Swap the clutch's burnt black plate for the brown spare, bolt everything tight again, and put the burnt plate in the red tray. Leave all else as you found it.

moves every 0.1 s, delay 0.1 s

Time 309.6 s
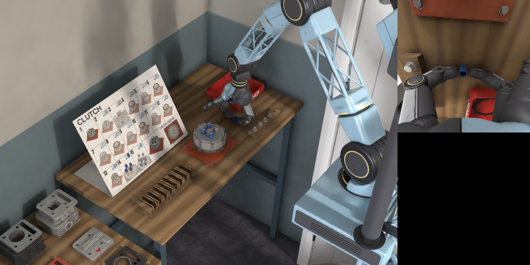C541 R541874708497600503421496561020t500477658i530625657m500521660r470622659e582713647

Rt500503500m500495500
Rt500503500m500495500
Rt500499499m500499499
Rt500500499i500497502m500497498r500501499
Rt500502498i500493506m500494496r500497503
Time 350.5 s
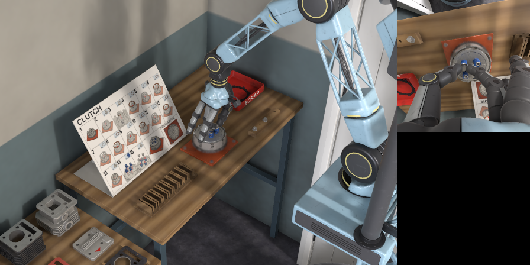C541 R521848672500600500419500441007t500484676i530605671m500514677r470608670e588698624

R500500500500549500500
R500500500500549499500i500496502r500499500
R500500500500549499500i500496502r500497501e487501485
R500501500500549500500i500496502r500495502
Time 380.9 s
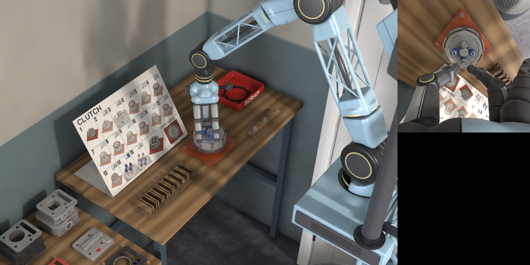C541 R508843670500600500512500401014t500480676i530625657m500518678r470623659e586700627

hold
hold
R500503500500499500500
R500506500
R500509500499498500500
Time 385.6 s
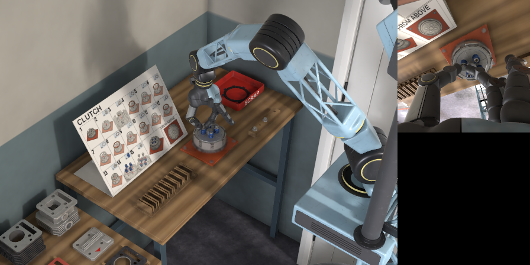C541 R508848670501600500595499532007t500484676i530598675m500514678r470602674e553712587

R500501500500533500500
R500501500500514500500
hold
hold
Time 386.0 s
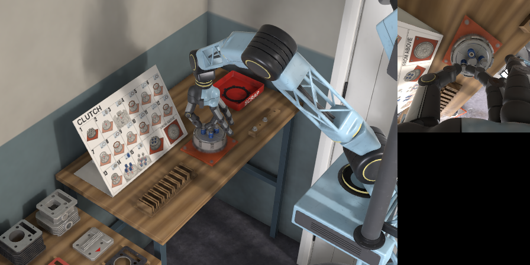C541 R508848670500600500599500485007t500483676i530598675m500514678r470602674e548715582

R500499500t500508497i500499500m500490496r500506497
R500498500t500503499m500496499r500502499
R500496500t500499500i500501500m500501500r500499500
R500495500500496500500i500501500r500497502
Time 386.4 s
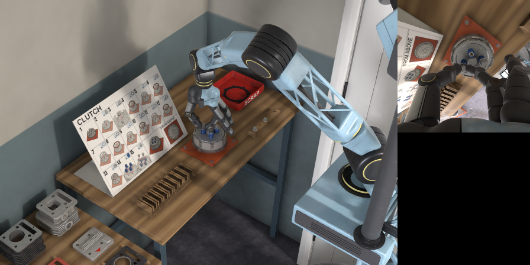C541 R508848670500600500599500485008t500483676i530597675m500514678r470605672e549715582

R501496500500480500500t500499500
R501499501500461500500t500498500m500501500r500497502
R500500501500451500500t500497500i500504497m500502500r500504498e515487518
R500499500500449500500t500498500
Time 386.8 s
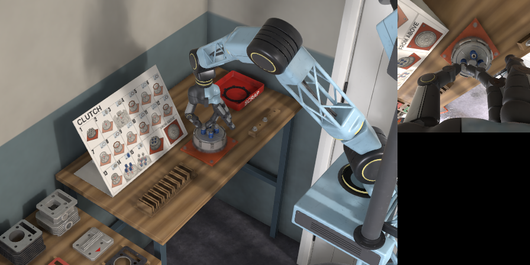C541 R508847670500600500598500521010t500482676i530599675m500515678r470601675e552712585

R500499499500449500500
R501499500500449501500i500509495m500501500r500509494
R500500501499449501500i500515491m500501500r500512492
R500500500500448500500i500517488r500516488e513493517
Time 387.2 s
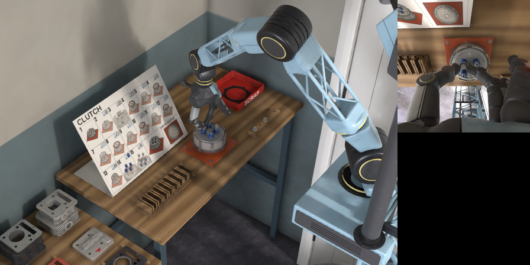C541 R509846670500600501559500580013t500480676i530606671m500517678r470606672e559707592

R500500500500448500500i500513490m500501500r500512491
R501500499500449500500i500509492r500507495
R501499501500449500500i500506495r500505496
R500499501500449500500r500505495
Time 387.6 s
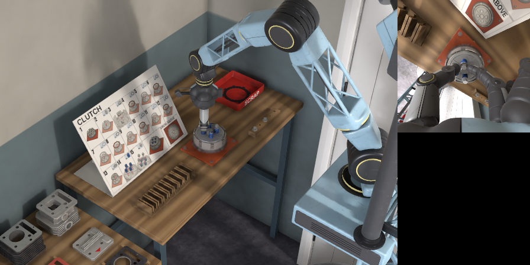C541 R509847670500600500491500600014t500480676i530622659m500518678r470618663e564704600

R500500500500449500500r500506495
R500500500500449500500
R500500500500450500500
R500500500500451500500r500504496
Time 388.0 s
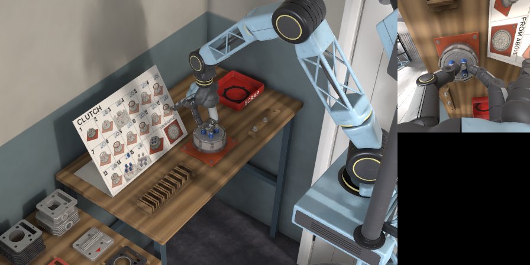C541 R508847670500600501427500568014t500480676i530624657m500518678r470622659e570702607

R500500500500451500500r500502498e509498513
R500500500499451500500r500502498
R500499499499451500500r500503497
R500500500500451500500
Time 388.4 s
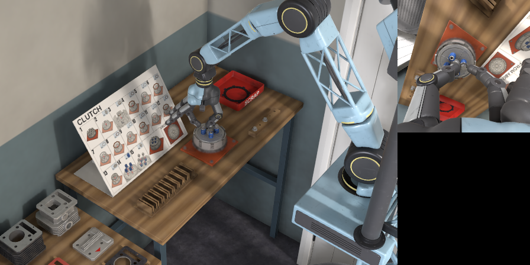C541 R508847670500600500400500505014t500480676i530624657m500518678r470622659e574701612

R501500500500451500500
R500500500500451500500r500504496
R500500501500451500500
R500500500500451500500
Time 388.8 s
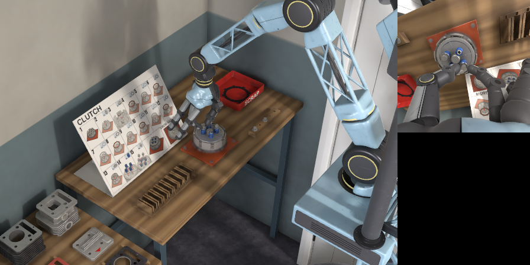C541 R508847670500600500420500439014t500480676i530624657m500518678r470622659e578701619

R500500500500451500500e508500512
R500500500500451500500
R500500500500451500500
R501500500500451500500
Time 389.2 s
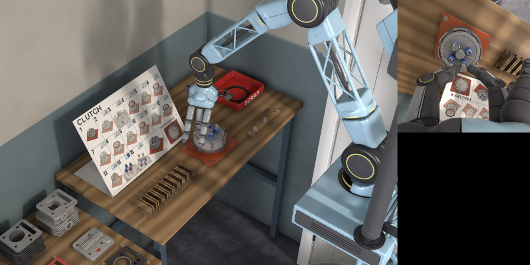C541 R508847670500600500478500402014t500480676i530624657m500518678r470622659e582701624

R500501500500451500500
R500503500500463500500
R500505500499482500500
R500504500
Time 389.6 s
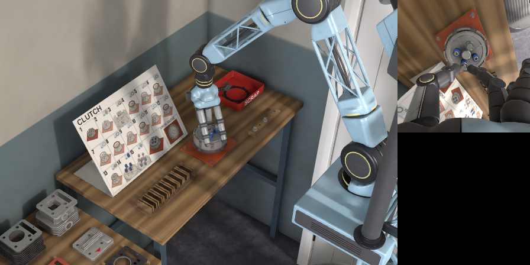C541 R508848670500600500536500407014t500480676i530624657m500518678r470622659e585702630

R500502500
hold
hold
Rt500502500m500498500r500503498
Rt500505500m500495500
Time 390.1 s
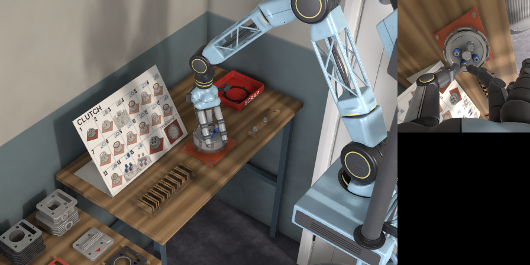C541 R508848670500600499537499407014t500480676i530624657m500518678r470622659e585702631

hold
Rt500501500m500495500
Rt500503498m500496498
R500501500501504500500t500506497i500495504m500491496r500495504
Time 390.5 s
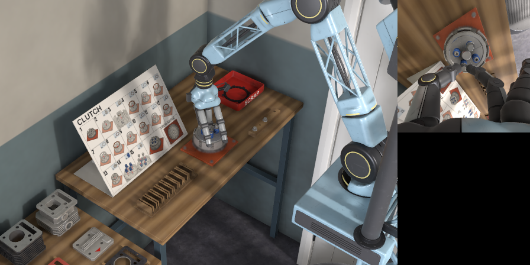C541 R508848670500600499537499407010t500482677i530624657m500515679r470624657e585702631

R500501501501520500500t500510496i500493506m500486494r500493506
R500500500500539500500t500510496i500492506m500486494r500493506
R500500500500549500500i500492506m500486494r500492506e489498483
R500500500500551500500i500492506r500492506
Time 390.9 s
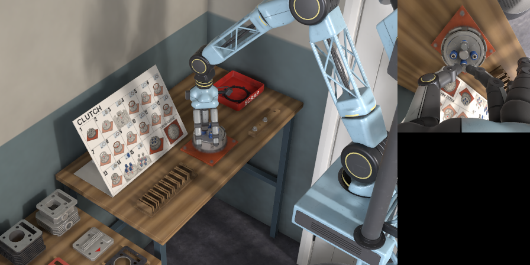C541 R508848670500600500501500400007t500483676i530617663m500514678r470618662e584702629

R500500500500551500500i500492505r500492506
R501500500500551500500i500492505r500492505
R501500500500551500500i500492505r500492505
R501500500500551500500i500492505r500492505
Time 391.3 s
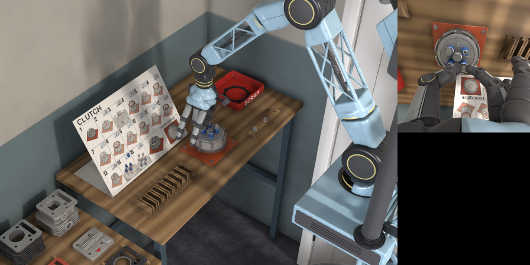C541 R508848670500600500435500424007t500484675i530608669m500514677r470608669e579701622

R501500500500552500500i500492505r500492505e488501482
R501500500500552499500i500491504r500492504
R500500500500551499500
R500500500500551499500
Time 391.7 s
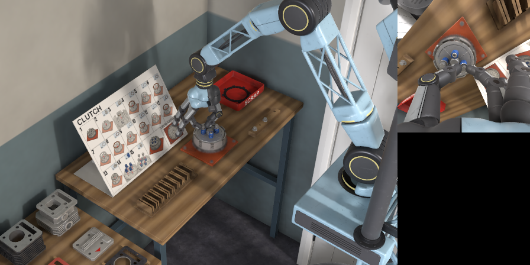C541 R508848670500600500401500487007t500484675i530598675m500514677r470599675e575702616

R501500500500551500500i500498501r500497501
R500500500500551500500
R500500500500551500500
R500500500500551499500e485504481
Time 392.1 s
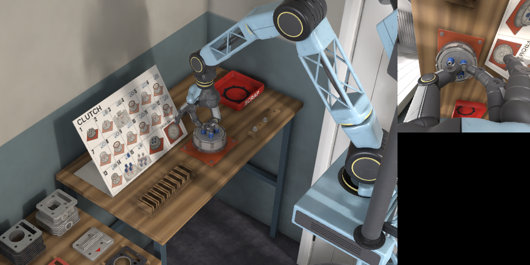C541 R508848670499600500417500556007t500484675i530595676m500514677r470595676e571702610

R500500500500551499500
R500501500500551499500
R500500500500551500500
R500500500500551500500
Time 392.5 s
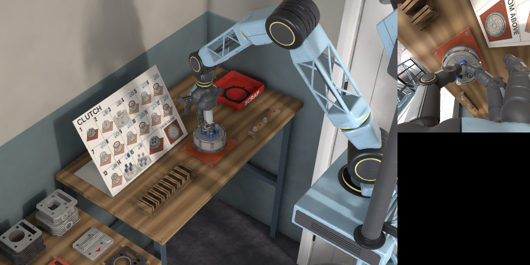C541 R508848670500600500476500597007t500484675i530595676m500514677r470595676e565704603

R500501500500551500500
R500501500500552500500e484509480
R500501500500552500500
R500501500500551500500
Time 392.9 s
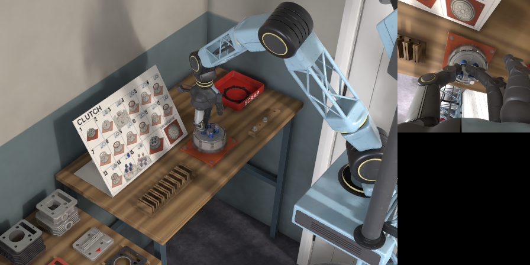C541 R508848670500600500538500592007t500483675i530595676m500514677r470595676e560707596

R500501500500551500500
R500500500500551500500
R500501501499551499500e482515480
R500501501499551500500
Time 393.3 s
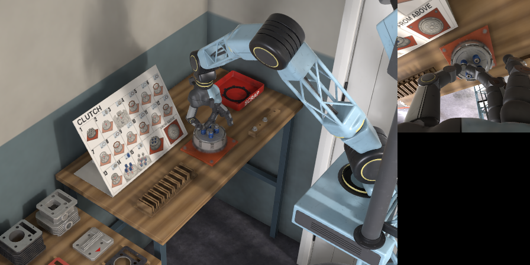C541 R508848670500600500594500535007t500484675i530595676m500514677r470595676e554711588

R500501501500545500500
R501500501500527500500
hold
R501501501500501500500
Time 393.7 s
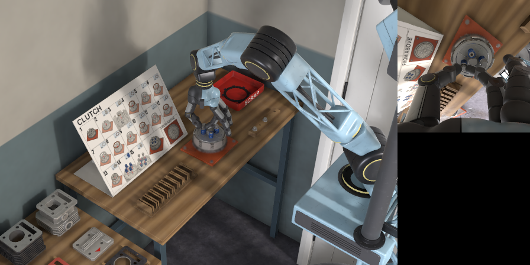C541 R508848670500600500599500485007t500483675i530595676m500514677r470595676e548716581

hold
Rt500509497m500488496
R500499501t500504499m500495499
R500498501t500499500m500501500
R501497501
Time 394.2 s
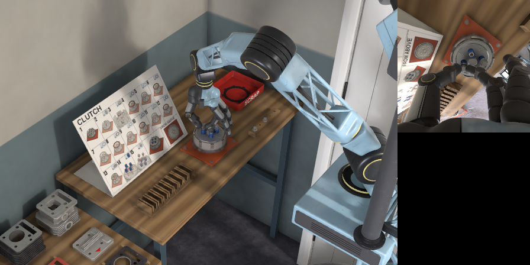C541 R508848670500600500599500484007t500483676i530595676m500514678r470595676e548716581

R501495500500499500500
R501496500500485500500t500499499m500500499
R500498499500466500500m500501500
R500499500500453500500i500502499r500502499e514487516
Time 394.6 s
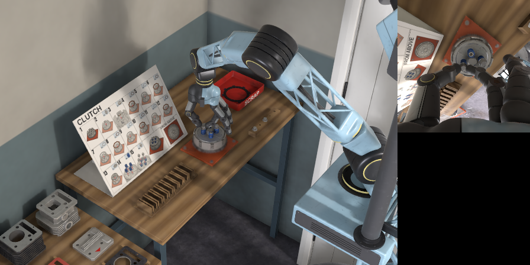C541 R509847670500600500600500491009t500482676i530595676m500515677r470595676e549715582

R500500500500449500500t500498501i500515492m500502501r500515492
R500500500500448500500i500517491r500517491
R500500500500448501500i500517490m500502501r500516490
R500499500500449501500i500515490r500515489
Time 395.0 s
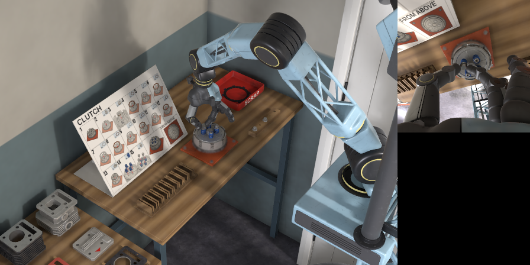C541 R508847670501600500582499557013t500480676i530605671m500516678r470606671e555710589

R500499500500449500500i500513490r500513490
R500500500500449500500i500510492m500501500
R500500500500449500500i500506495r500506496e512493516
R501500500500449500500
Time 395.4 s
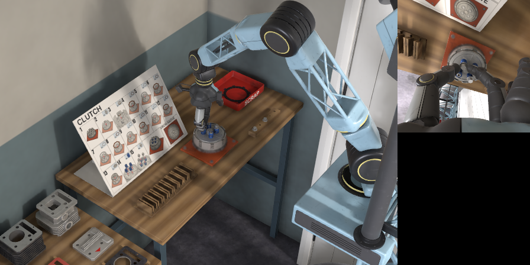C541 R508847670500600500523500597014t500480676i530621660m500517678r470622659e562705597

R500500500500449500500r500501499
R500499500500449500500
R500499500499449500500r500502498
R500500499499449500500r500504497
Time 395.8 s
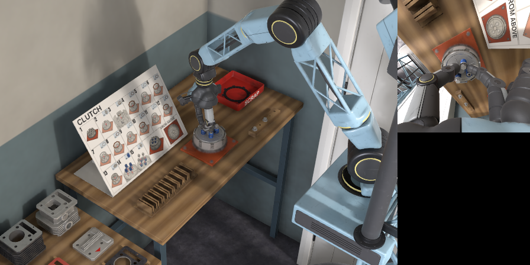C541 R508847670500600501461500592015t500480676i530625657m500518678r470623659e567703604

R500500500500449500500
R501500500500449500500r500502498e510498513
R500500500500450500500
R500500501500451500500
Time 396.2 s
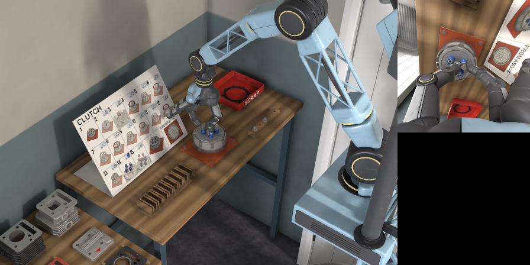C541 R509847670500600500406500534015t500480676i530625657m500518678r470625657e572701610

R500499501500451501500
R501499500500451500500
R500500500500451500500
R500500500500451500500
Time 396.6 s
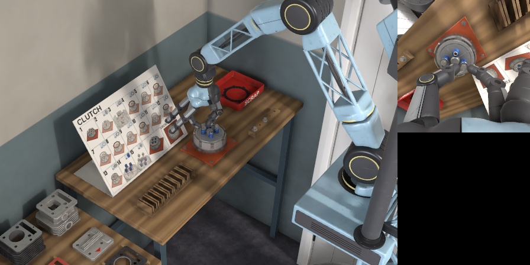C541 R509847670500600501406500466015t500480676i530625657m500518678r470625657e577701616

R500500500500451500500e508500513
R500500500500451500500
R499500499500451500500
R500500500500451500500
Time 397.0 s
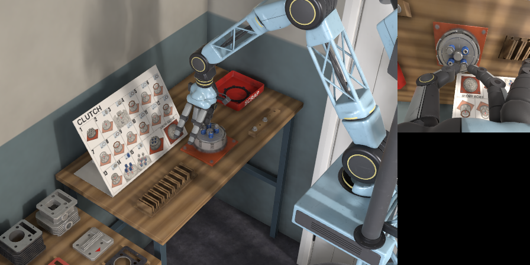C541 R508847670500600500450500413015t500480676i530625657m500518678r470625657e580701622

R501500500500451500500
R500501500500451500500
R500503501500460500500
R500504501500478500500
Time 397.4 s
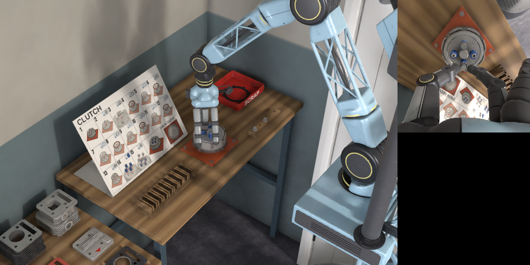C541 R508847670500600500518500402015t500480676i530625657m500518678r470625657e584701628

R500505500
hold
hold
hold
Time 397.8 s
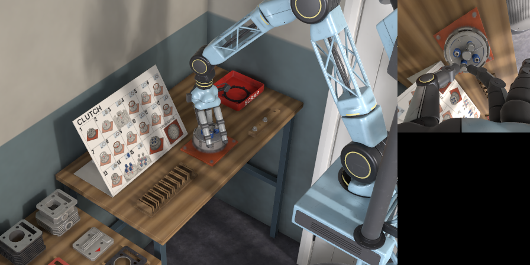C541 R508849670500600500537500407015t500480676i530625657m500518678r470625657e585702630

Rt500502500m500498500
Rt500506500m500495500
hold
Rt500506500m500499500
Rt500503499m500495498r500499501
R501500500500503500500t500505497i500497503m500491496r500495504e497500496
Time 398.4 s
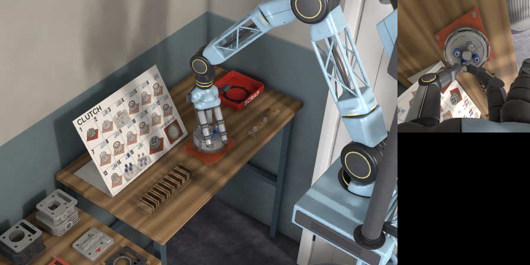C541 R508849670500600500536500407010t500483677i530625657m500516679r470625657e585702630

R501500499500520500500t500504497i500495505r500493506
R500500499500539500500t500506498i500494505m500490497r500493506
R500500500500550500500t500508497i500494505m500490497r500492506
R500500500500551500500t500509497i500495504m500490497r500492506
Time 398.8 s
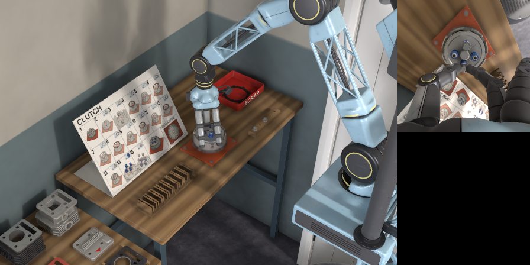C541 R508849670500600500519500402008t500483676i530622660m500514678r470620661e583701627

R500500500500551500500t500509497i500497502m500488496r500493505
R500500500500551500500t500510496i500498502r500492505
R500500500500551500500i500498501m500486495r500493505
R501500500500551500500t500511496i500499501m500485494r500492505e488501483
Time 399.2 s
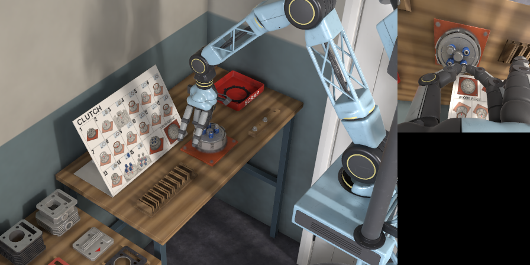C541 R508849670500600500442500419007t500483676i530611668m500514678r470610668e579701622

R501500500500552500500i500498502r500493504
R500500500500551500500i500494504r500496502
R500500500500551500500i500497502r500496502
R500500500500551499500r500496502
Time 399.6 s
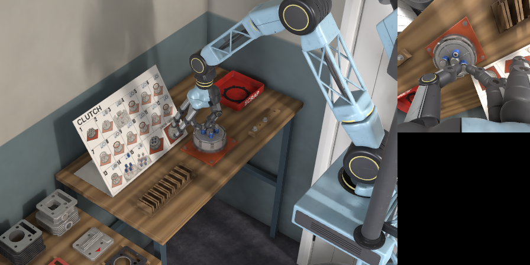C541 R508848670499600500402499478007t500484676i530609669m500514678r470602673e575701615

R501500500500551499500
R501501500500551500500e487504483
R501500500500551500500r500497501
R500500500500551500500
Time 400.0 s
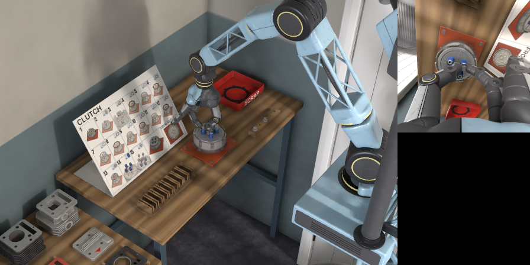C541 R508848670500600500413500549007t500484676i530605672m500514678r470598675e570702609

R500501500499551499500
R501501500499552500500r500498501
R500501500500552500500e485507481
R501501500500551499500
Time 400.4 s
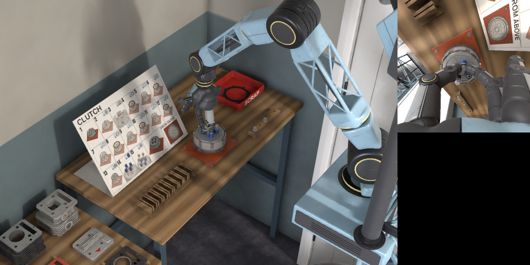C541 R508848670500600500467500594007t500484676i530605672m500514678r470596676e565704603

R500501500500551499500
R501501500500551500500
R501501500500551500500
R501501500499551500500
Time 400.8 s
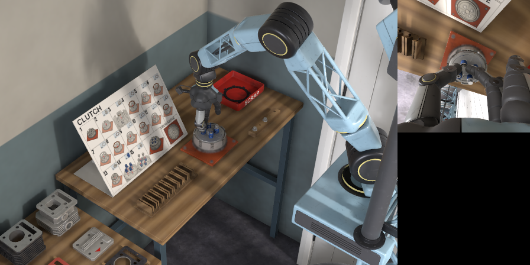C541 R508848670500600500538500592007t500484676i530605672m500514678r470595677e559707595

R501501500499551500500e481513480
R501501500500551500500
R500501500500551499500
R501501500500551499500
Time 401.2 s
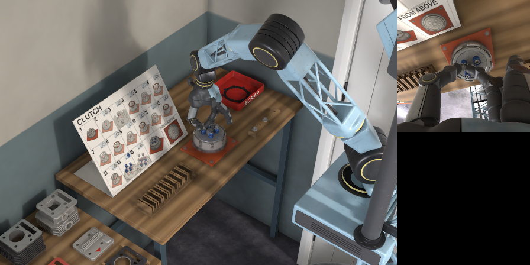C541 R508848670500600500590500544007t500484676i530605672m500514678r470594677e553712587

R501501501500545500500
R501501500500527500500
R501501501500510500500
hold
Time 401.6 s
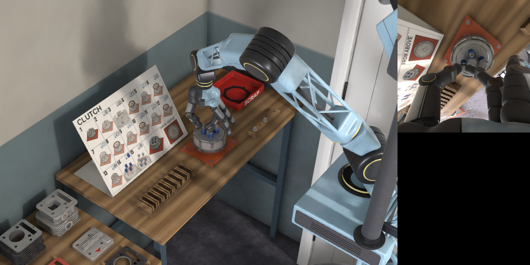C541 R508848670500600500599500486007t500484676i530605672m500513678r470594677e547717580

hold
R501499500t500508497i500502499m500491497
R501498500t500502499i500501500m500498499
R501496500t500499500m500501500
